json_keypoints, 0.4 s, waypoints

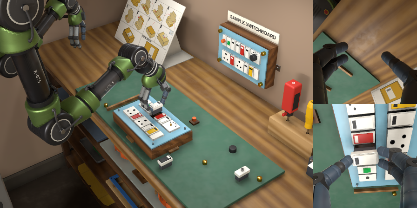R 505 -137 110, 0 0 -100, -100 0 0, 39, tips 0 -28 145, 12 28 147, -12 28 146. L 462 386 166, 0 0 -100, 73 69 0, 56, tips 0 37 146, 12 -36 146, -12 -36 147. Base. Camera -131 -1194 1006, 42 69 -59, 83 -55 -6
{"right": {"points": [504.8, -136.5, 229.6, 534.6, -136.8, 109.7, 475.3, -136.8, 109.6], "thumb": [0.0, -28.2, 144.8], "index": [11.5, 28.2, 146.5], "middle": [-11.5, 28.3, 146.3]}, "left": {"points": [462.2, 385.9, 285.6, 489.4, 411.7, 165.5, 434.2, 359.6, 165.7], "thumb": [0.0, 37.2, 145.7], "index": [11.5, -35.7, 146.3], "middle": [-11.5, -35.9, 146.5]}, "base": [0.0, 0.0, 0.000]}

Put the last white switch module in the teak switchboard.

{"right": {"points": [504.9, -136.6, 223.6, 527.2, -136.9, 103.7, 482.8, -136.7, 103.6], "thumb": [0.0, -11.2, 139.7], "index": [11.5, 13.9, 143.0], "middle": [-11.5, 14.0, 142.8]}, "left": {"points": [461.2, 386.0, 285.9, 488.6, 412.0, 165.8, 433.1, 359.7, 166.1], "thumb": [0.0, 36.9, 144.9], "index": [11.5, -36.1, 146.4], "middle": [-11.5, -36.2, 146.6]}, "base": [-0.1, -0.2, 0.000]}
